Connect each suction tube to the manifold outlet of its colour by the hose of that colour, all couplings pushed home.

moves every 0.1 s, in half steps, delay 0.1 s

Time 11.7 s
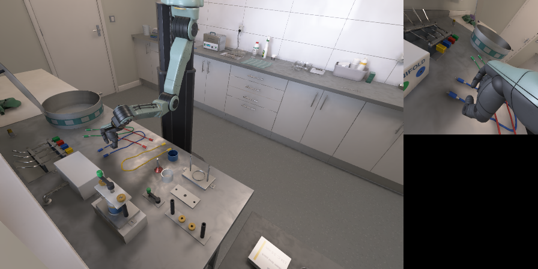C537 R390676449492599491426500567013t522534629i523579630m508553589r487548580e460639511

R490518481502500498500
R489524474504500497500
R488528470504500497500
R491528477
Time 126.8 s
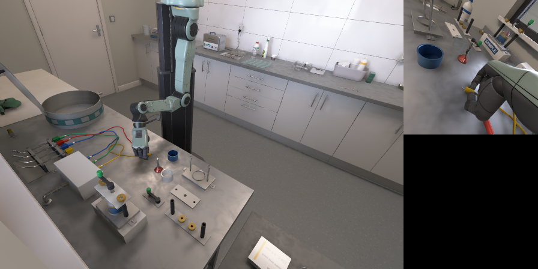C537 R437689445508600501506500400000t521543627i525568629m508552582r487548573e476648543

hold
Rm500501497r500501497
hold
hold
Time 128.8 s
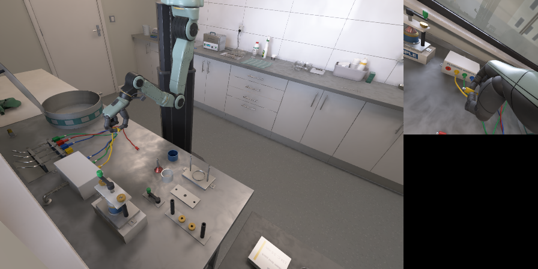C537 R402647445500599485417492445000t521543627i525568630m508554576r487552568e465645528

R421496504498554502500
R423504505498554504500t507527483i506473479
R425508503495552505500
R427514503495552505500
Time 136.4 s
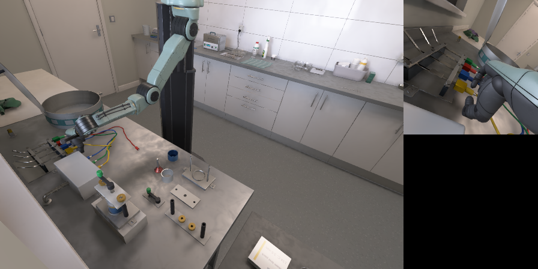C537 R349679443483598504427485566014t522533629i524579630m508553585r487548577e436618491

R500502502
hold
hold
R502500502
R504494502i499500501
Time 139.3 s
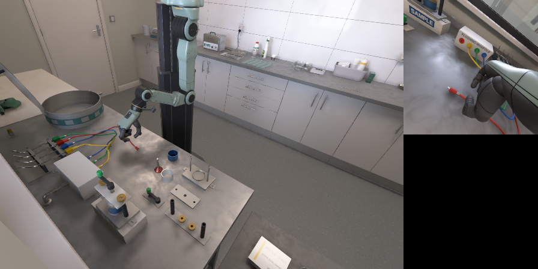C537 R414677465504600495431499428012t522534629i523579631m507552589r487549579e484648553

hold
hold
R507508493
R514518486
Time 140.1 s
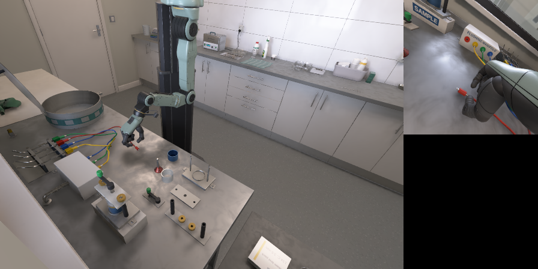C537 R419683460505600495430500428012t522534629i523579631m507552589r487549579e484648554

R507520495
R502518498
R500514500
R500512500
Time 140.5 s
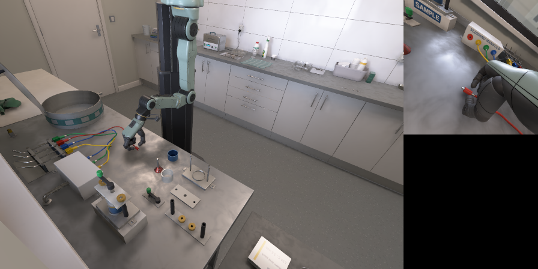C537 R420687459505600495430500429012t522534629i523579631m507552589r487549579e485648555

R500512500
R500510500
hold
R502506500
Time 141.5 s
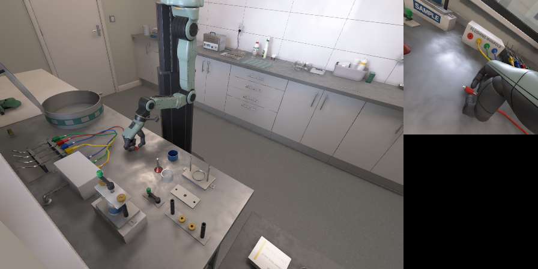C537 R420689459508599492430500429008t522537628i524576630m507552589r487549579e485648555

Rt500502501i500496501
Ri500496501
Rt500502500i500495500
Rt500503500i500495500
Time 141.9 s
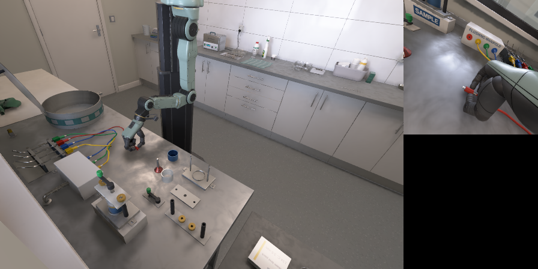C537 R420689459511599489430500429004t522539628i524572631m507552589r487549579e486648555

Rt500500501i500499500
R500504502t501510495i502490494m500500499r500500499
R500500502t503521488i504480487m501500496r500500496
R500492500t504529481i506473480
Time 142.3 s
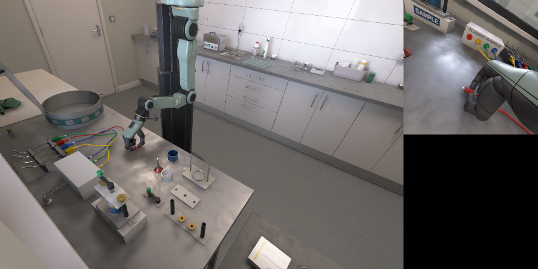C537 R420689459511599489430500429000t522541628i524569630m507552589r487549579e486648555

R500478496500504500500t505527483i506474481m500500496r500500496
R497464492498510500500t505525486i505476484m500500496r500500497
R493446477496524500500t504521489i504479487m500500496r500500497
R487434462494536499500t504517492i504482490m500500496r500501497
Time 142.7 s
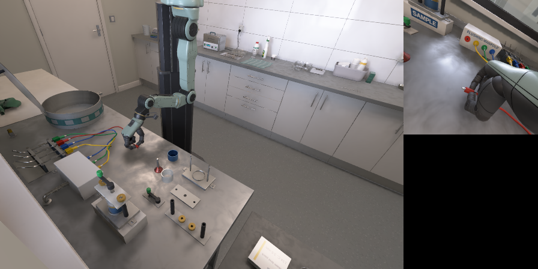C537 R420685458511599488427500431000t521543627i525568629m508552583r487549574e485648554

R484436452494544497500t504515493i503484491m500500496r500501497
R485444446495550495500t504519490i504481488m500500496r500501497
R483454439492552497500t505522488i505478486m500500497r500501497
R484466438492550501500t505525485i505476483m500501498
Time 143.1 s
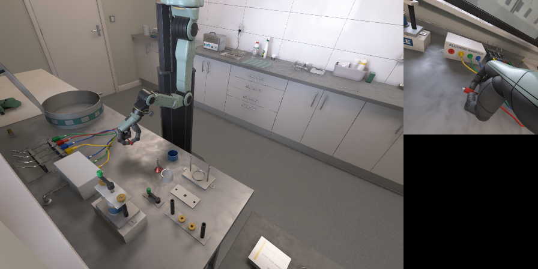C537 R416670446507598480407499464000t521543627i525568630m508552577r487550569e476648541

R484480434492550501500t506527483i506474481m500502499r500501498
R482492431492552501500t506528482i506473480
R484498438490552501500
R487500442490552503500
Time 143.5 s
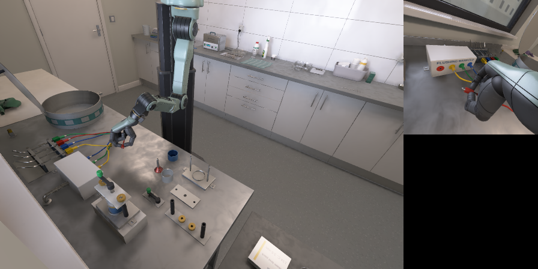C537 R412666431497596472400497503000t521543627i525567630m508554576r487551567e471645523

R488504438492552503500
R486508434492552503500
R487514442492552503500
R492518453489550505500
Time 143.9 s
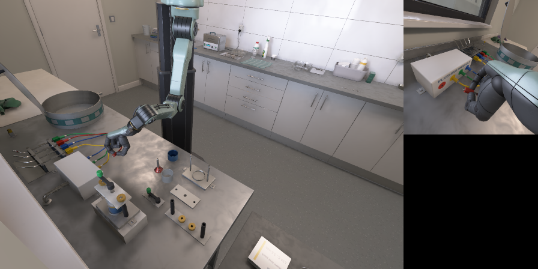C537 R409667419484594470407497538000t521543627i525567630m508554576r487551567e469639508

R494520463491542505500
R495518471494532503500
R496510483496518501500
hold
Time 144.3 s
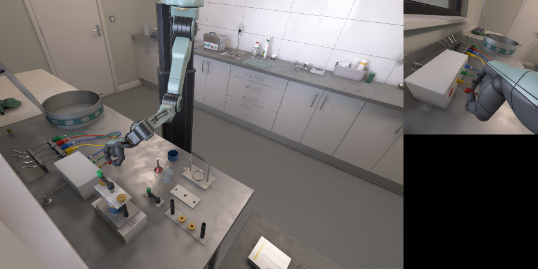C537 R406671410471591471425497566000t521543627i525567630m508554576r487551567e468631493

Rt507527483i506474481r500501500
Rt506523486i505477484m500500499
Rt506524486
Rt507527483i506474481
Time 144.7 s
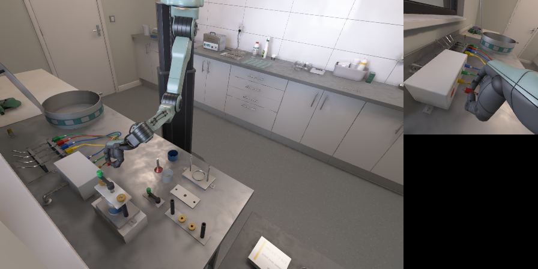C537 R406671410471591471426498567000t521543627i525567630m508554576r487552567e467630492

R500502500502500498500t507528482i506473480
R498508498507502495500
R497514494511506489500
R495520491518510486500m500500501
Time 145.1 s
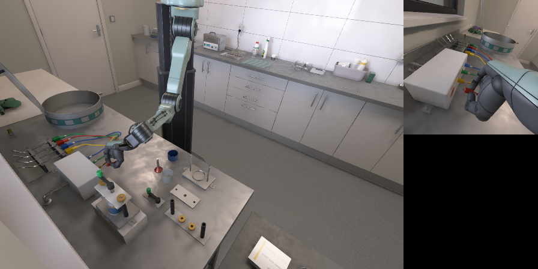C537 R406673409473593475427497568000t521543627i525567630m508554575r487552567e466627488

R491524489520510484500t507527484i506474481
R491524489518508484500t507528482i506473479
R491518489516508486500
R493508491509506491500
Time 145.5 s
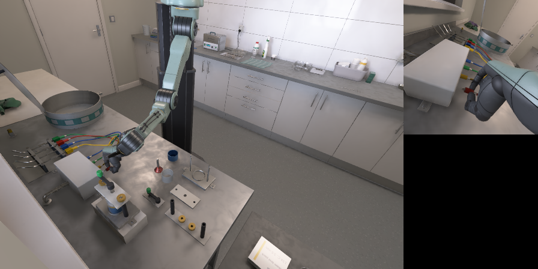C537 R405679408482598490431495573000t521543627i525567630m508554576r487552567e460614475

R495502493505502495500
R495500493t507526484i506475482m500500499
R495498491t507523487i505478485
R495498491t507525485i506476483
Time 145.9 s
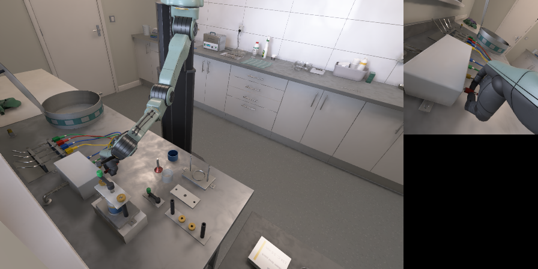C537 R404679406486599494432495574000t521543627i525567630m508554576r487552567e459609471

R495500493t507528482i506473480
R495500491498498500500
R495500489498496500500
R496500487500496500500m500500501
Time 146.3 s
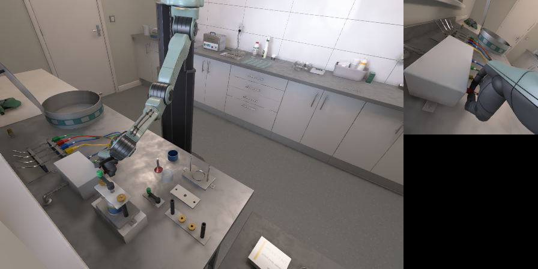C537 R403679405486599493432495573000t521543627i525568630m508554575r487552567e458607470

R494500485500496500500
R494500483500496500500
R492498481500494500500
R493498479t506527483
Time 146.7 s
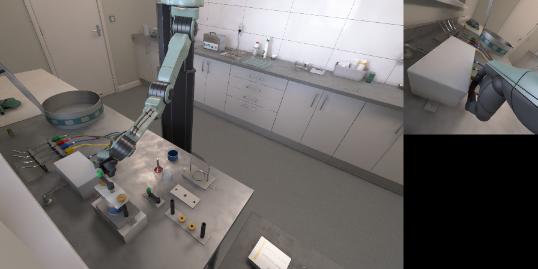C537 R402679404486599493430495571000t520544627i525568630m508554576r487552567e457606469

R491498477500494500500
R491498475500494500500
R491498473
R493498475498496500500
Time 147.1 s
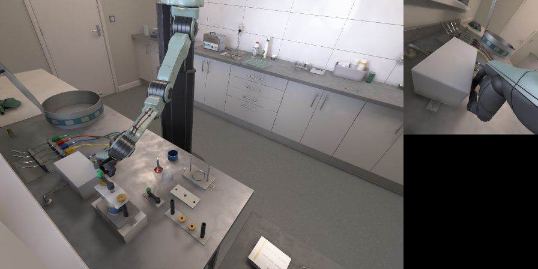C537 R401679403486599493428495569000t516545626i525568630m508554576r487552567e457604468

R495498477
R495500477500496500500
hold
hold
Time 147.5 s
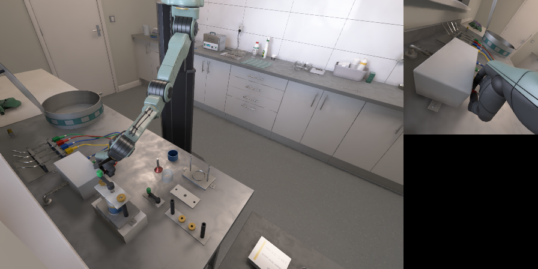C537 R401679403486599493428495569000t514545626i525568630m508554576r487552567e457603467

R495498479
R493498479
R493498477
R493498475
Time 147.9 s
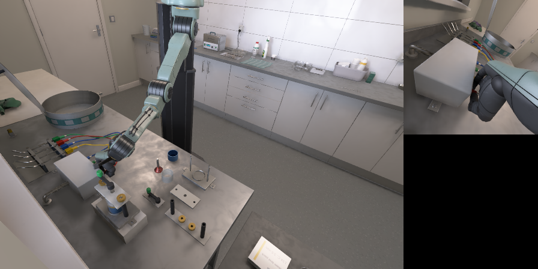C537 R401679403486599493428495569000t514545626i525568630m508554576r487552567e457604468

R491498475
R491498475
R491500473
hold
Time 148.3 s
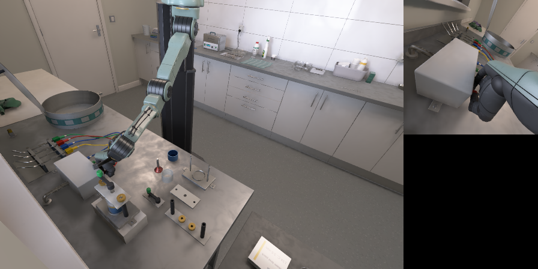C537 R400679402486599493428495569000t513546625i525568630m508554576r487552567e456602466

R495500477
hold
hold
R498498484
R501498492500498500500
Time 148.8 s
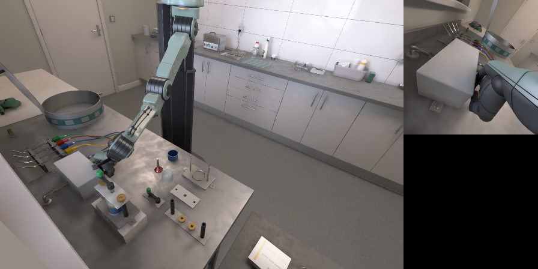C537 R400679402486599493428495569000t513546625i525568630m508554576r487552567e456602466

R504498497500500500500
R506498499500502500500
R504498499502502500500
R504500499
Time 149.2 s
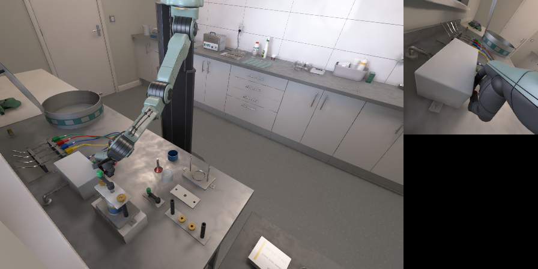C537 R400679402486599492429495570000t515545626i525568630m508554576r487552567e457604468

hold
hold
Rt511525485i506474481
R502500498t505513494i502486492
R502500500t501500500i500499500
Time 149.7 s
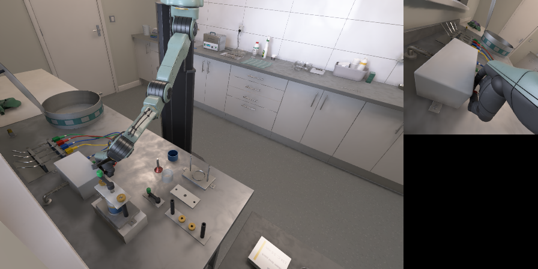C537 R400679402486599493429495571000t515545626i525568630m508554576r487552567e457604468

Rt501499500i501500500
R504502502500498500500
R507502507500494500500t501500499i500500499
R511502511500490500500t500499500i499501499
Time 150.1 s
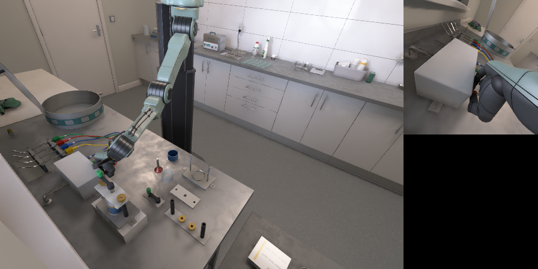C537 R401679402486599493428495570000t515543626i525570631m508554576r487552567e457605468

R514502516500496500500t500495500i499505499m500500501r500499501
R514502518500502500500t504491502i499507499m500499506r500498506
R510504513500504500500t506494502i499507500m500498509r500496508
R505502507t505498502i499503500m500498509r500497508
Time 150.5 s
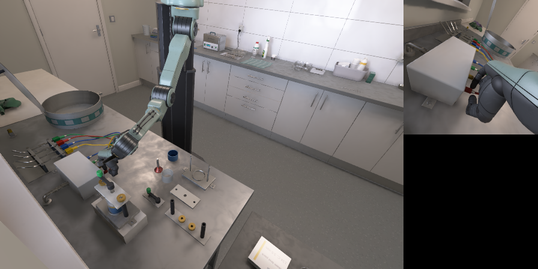C537 R403679406486599492427495568010t518536628i524577630m508553582r487549573e460613474

R501500504t503500501m500500507r500499506
Ri500499500r500500504
Rt501500500
Ri500499501m500500501
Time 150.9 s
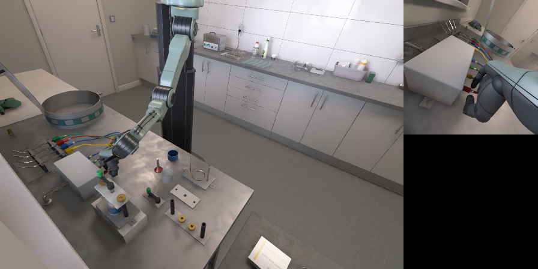C537 R404679406486599492427495569010t522536629i524577630m508553589r487548579e460614475

Rt501501500r500500501
R502500500500500502500t500504500i500496500
R502500502t500504500i500495500
Ri500495500
Ri501495500
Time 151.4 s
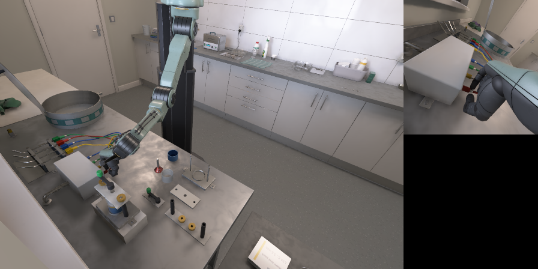C537 R404679407485599492427495569004t522539629i524573631m508553589r487548580e460614475

Rt501502500i501495500
Ri501495500
Rt500504500i500500499
Rt500504500
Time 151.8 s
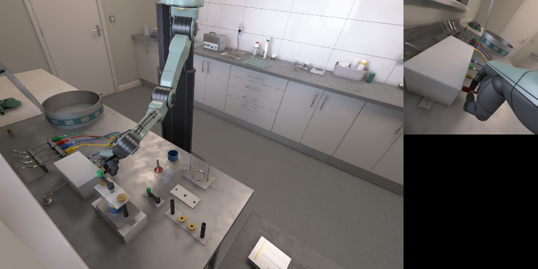C537 R404679407485599492428495569000t523541629i525568631m508553589r487548580e460614475

R499498496t500504500
R497496494t500504500
R497496494t501504497i501495498r500500499
R495496491500498500500t502512492i502487493m500500497r500500497
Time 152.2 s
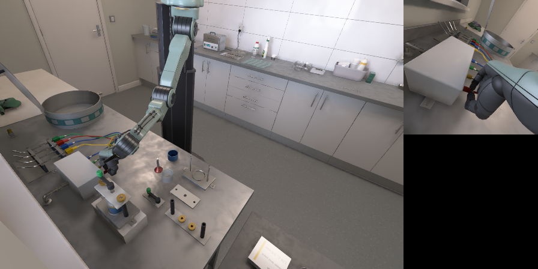C537 R403679406485599492427495569000t521545629i524570630m508553589r487548580e460613475

R494496487500496500500t504521486i504478487m500500496r500500496
R492496483498494500500t506527481i506473481m500500496r500500496
R493498479t507528481i506473481m500500496r500500496
R493498477500496500500i506473481m500500496r500500497
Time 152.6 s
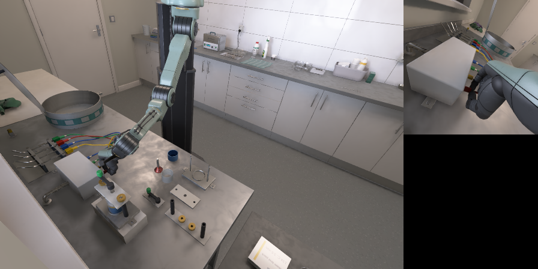C537 R403679405486599492426495567000t520548627i525568629m508553584r487548574e459612474

R491496477t507528480m500500496r500501497
R491496475498496502500i506472480m500500496r500501497
R491496475
Rt508527480i507471480m500500497r500501497
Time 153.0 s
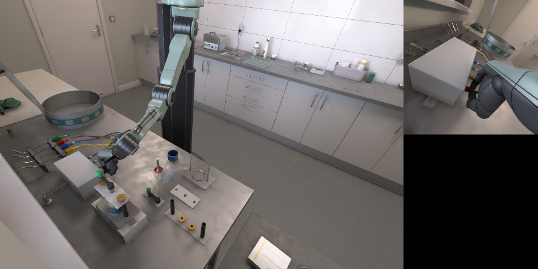C537 R403679405485599492425494566000t520549628i525568629m508553579r487549571e459612473

hold
Rm500501498r500501498
hold
Rm500501499r500502499
R491496477
R494496483500498498500
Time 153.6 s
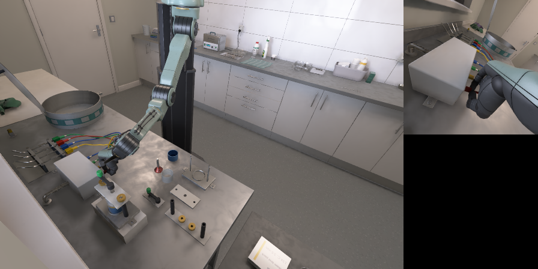C537 R403679405485599492425494566000t520549628i525568630m508554576r487551567e460612474

R497496492500502498500
R502498500500504500500
R505498509502504500500
R505498509
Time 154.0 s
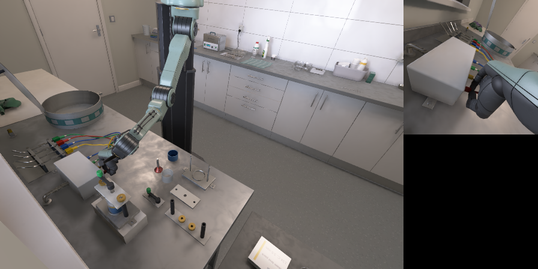C537 R403679405485599491427495568000t520549628i525568630m508554576r487552567e460614475

Rt506526481i506474482m500500499
R505498509500500500500t507529479i507472480
Rt507529478
Ri507472479
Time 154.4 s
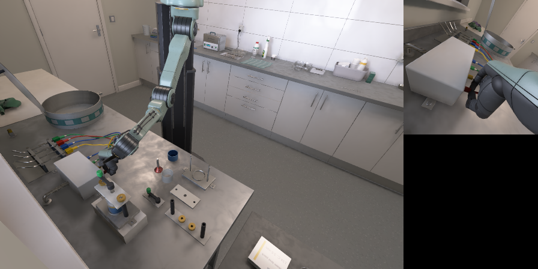C537 R403679405486599492427495569000t521548628i525567630m508554575r487552567e460613475

R502498502
hold
hold
hold
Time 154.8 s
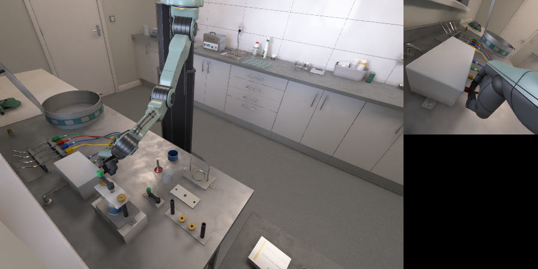C537 R403679405486599492427495569000t520548628i525567630m508554575r487552567e460613474

R500498500
hold
hold
hold
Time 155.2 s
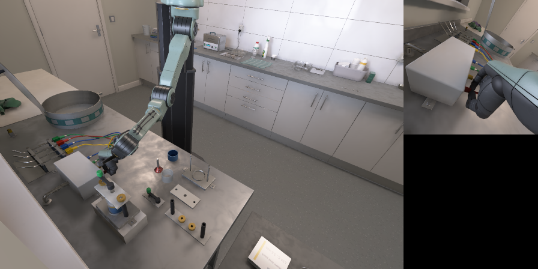C537 R403679405486599492428495569000t520548628i525567630m508554575r487552567e459612474

Ri507471479
R501498504t507525482i506475483m500500502r500499501
R505498507t504509492i502490493m500499507r500498505
R505500509t502492500i499507499m500500509r500497508
Rt501487501i498512501m499499512r500499506
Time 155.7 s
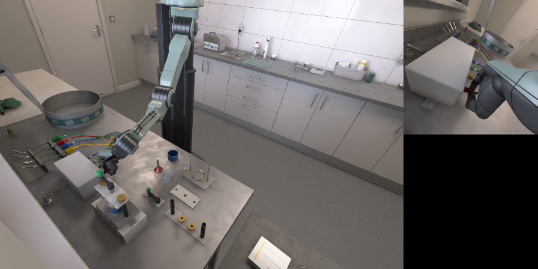C537 R403679406485599492427495569000t521546628i525566629m508553580r487550571e460613475

Rt501486501i498514502r500499507
Rt500492500i499507501m500499504r500499505
Rt500498500i500501500m500500501
R500500498t500501500
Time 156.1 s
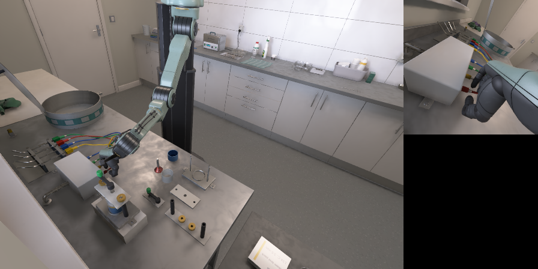C537 R404679407485599492428495569014t522533629i523580630m508552590r487548579e460614475

hold
hold
R500500502
R500500502
